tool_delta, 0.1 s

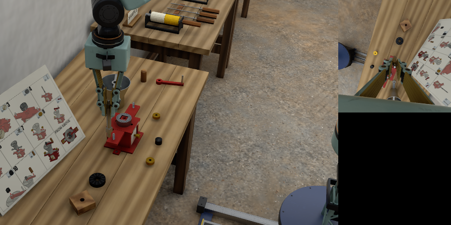R -138 843 1096, -1 100 -1, -100 -1 8, 14. Camera 1078, 4 61 79, 100 -6 0

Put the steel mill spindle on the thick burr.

R447488493502499488493
